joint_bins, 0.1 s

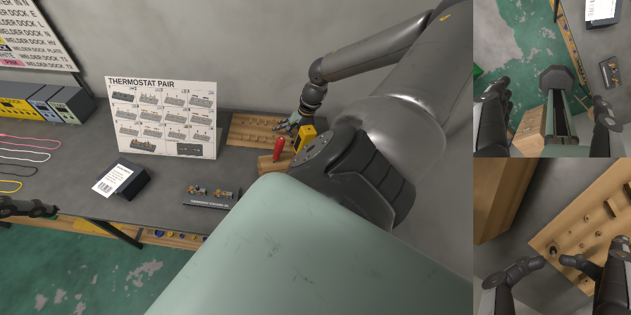R joints 28 114 -70 104 -44 11 98, 249 -653 45, 5 -1 -100, 99 -13 5, 19, tips 0 -19 129, 23 96 135, 0 17 131, -23 103 129. L joints 145 28 -110 121 -71 45 -88, 398 102 360, 0 0 -100, 0 -100 0, 126, tips 0 76 145, 23 -74 147, 0 -74 147, -23 -74 147. Torso joints 738. Base. Head -52 52. Camera 99 -62 638, 38 -48 -79, -79 -62 0

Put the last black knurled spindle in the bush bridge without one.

128 128 128 128 128 128 128 38 128 128 128 128 128 128 128 128 128 128 128 128 128 128 128 128 128 128 128 255 128 128 128 128 128 128 128 128 128 128 128 128 128 128 128 128 128 128
